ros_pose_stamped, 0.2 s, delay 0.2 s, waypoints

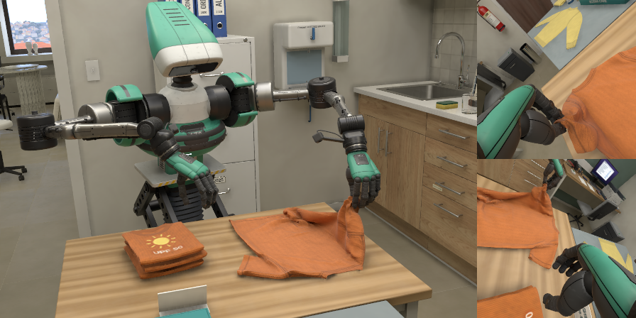R 472 -171 182, 0 0 -100, 72 70 0, 46, tips 15 16 124, 21 77 125, 4 78 125, -13 78 122, -28 80 109. L 637 229 131, -2 -1 -100, -92 39 1, 0, tips 16 -36 125, 22 -51 126, 6 -50 126, -13 -47 122, -28 -49 109. Base. Camera 1564 -676 641, -83 48 -28, 51 86 -4
right_pose: {position: {x: 0.4725, y: -0.1712, z: 0.1816}, orientation: {x: -0.390, y: -0.921, z: -0.002, w: 0.000}}
right_gripper: {position: 0.0462}
right_thumb: {thumb_x: 0.0150, thumb_y: 0.0164, thumb_z: 0.1241}
right_index: {index_x: 0.0212, index_y: 0.0772, index_z: 0.1250}
right_middle: {middle_x: 0.0042, middle_y: 0.0779, middle_z: 0.1254}
right_ring: {ring_x: -0.0125, ring_y: 0.0780, ring_z: 0.1216}
right_little: {little_x: -0.0278, little_y: 0.0800, little_z: 0.1089}
left_pose: {position: {x: 0.6371, y: 0.2285, z: 0.1312}, orientation: {x: 0.550, y: -0.835, z: -0.001, w: 0.008}}
left_gripper: {position: 0.0000}
left_thumb: {thumb_x: 0.0161, thumb_y: -0.0357, thumb_z: 0.1251}
left_index: {index_x: 0.0217, index_y: -0.0507, index_z: 0.1258}
left_middle: {middle_x: 0.0059, middle_y: -0.0501, middle_z: 0.1259}
left_ring: {ring_x: -0.0128, ring_y: -0.0473, ring_z: 0.1217}
left_little: {little_x: -0.0280, little_y: -0.0493, little_z: 0.1094}
base: {forward: 0.0000, left: 0.0000, turn_left: 0.000}

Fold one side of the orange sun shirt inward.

right_pose: {position: {x: 0.4725, y: -0.1704, z: 0.1818}, orientation: {x: -0.389, y: -0.921, z: 0.000, w: 0.003}}
right_gripper: {position: 0.0463}
right_thumb: {thumb_x: 0.0151, thumb_y: 0.0161, thumb_z: 0.1241}
right_index: {index_x: 0.0211, index_y: 0.0772, index_z: 0.1250}
right_middle: {middle_x: 0.0042, middle_y: 0.0780, middle_z: 0.1253}
right_ring: {ring_x: -0.0125, ring_y: 0.0781, ring_z: 0.1216}
right_little: {little_x: -0.0277, little_y: 0.0802, little_z: 0.1089}
left_pose: {position: {x: 0.6401, y: 0.2603, z: 0.1135}, orientation: {x: 0.540, y: -0.841, z: 0.011, w: 0.031}}
left_thumb: {thumb_x: 0.0192, thumb_y: -0.0728, thumb_z: 0.1064}
left_index: {index_x: 0.0185, index_y: -0.0292, index_z: 0.1152}
left_middle: {middle_x: 0.0047, middle_y: -0.0403, middle_z: 0.1204}
left_ring: {ring_x: -0.0128, ring_y: -0.0479, ring_z: 0.1217}
left_little: {little_x: -0.0279, little_y: -0.0500, little_z: 0.1094}
